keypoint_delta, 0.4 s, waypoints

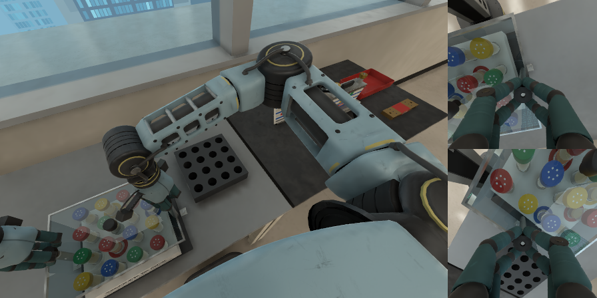R -158 464 172, 0 100 0, -92 0 40, 0, tips 19 -7 132, 19 9 132, -19 12 131, -19 -8 132. L -397 465 48, 0 100 0, -98 0 -22, 0, tips 19 7 132, 19 -9 132, -19 -9 132, -19 12 132. Base. Camera 616, 0 81 59, 100 0 0

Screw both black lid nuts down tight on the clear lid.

R500501499483500489514500513t500514492i500480489m500480491r500521489 L500500500505501518494501480t499485491i500519489m500521488r500478489 B500500500
